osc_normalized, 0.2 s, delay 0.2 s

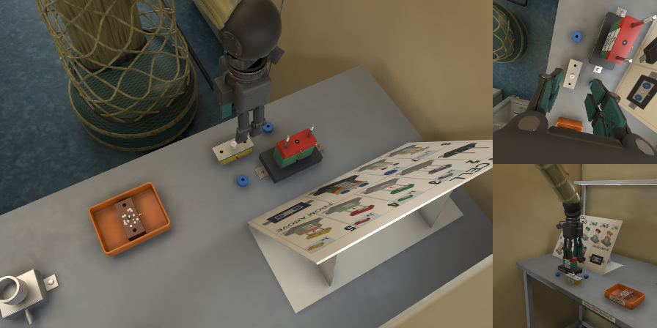R 824 -104 136, 1 0 -100, 98 -18 1, 51. Camera 1110 -380 760, -30 32 -90, 63 77 7

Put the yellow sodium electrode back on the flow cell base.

[-0.007, -0.008, -0.094, 0.000, 0.000, 0.000, 0.04]
